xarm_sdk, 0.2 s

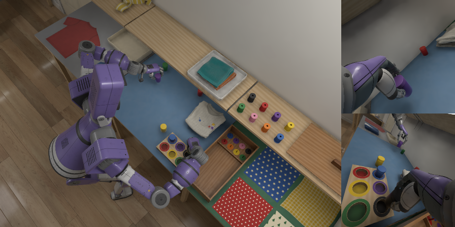R 522 -176 817, 2 8 -100, 21 98 8, 34, tips 15 22 125, 24 71 125, 6 70 125, -10 42 56. L 496 360 854, 26 4 -97, -96 -13 -26, 35, tips 15 -20 124, 24 -71 125, 6 -70 125, -10 -43 56. Base. Camera 200 -678 2353, 17 44 -88, 94 -34 1
right.set_servo_cartesian([522.4, -175.6, 816.7, 175.3, 0.2, 168.1])
right.set_gripper_position(299)
right.move_thumb(15.3, 21.9, 124.6)
right.move_index(23.6, 70.7, 125.1)
right.move_middle(6.4, 70.5, 125.2)
right.move_ring(-10.0, 42.2, 55.9)
left.set_servo_cartesian([495.7, 359.8, 854.5, -165.0, 0.1, -82.2])
left.set_gripper_position(312)
left.move_thumb(15.3, -20.0, 124.3)
left.move_index(23.6, -70.5, 125.4)
left.move_middle(6.2, -70.0, 125.0)
left.move_ring(-10.0, -42.7, 56.0)
base.move(0.0, 0.0, 0.0)

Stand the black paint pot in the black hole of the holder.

right.set_servo_cartesian([517.1, -179.1, 814.5, 175.3, 0.1, 167.1])
right.set_gripper_position(170)
right.move_thumb(16.2, 34.1, 122.4)
right.move_index(23.6, 66.2, 124.4)
right.move_middle(6.2, 63.9, 123.3)
right.move_ring(-10.0, 42.2, 55.8)
left.set_servo_cartesian([492.3, 315.5, 854.4, -164.9, 0.2, -86.1])
left.set_gripper_position(183)
left.move_thumb(16.2, -31.6, 122.5)
left.move_index(22.7, -64.7, 124.3)
left.move_middle(6.1, -64.2, 123.3)
left.move_ring(-10.0, -42.3, 56.3)
base.move(0.0, -0.1, 0.0)
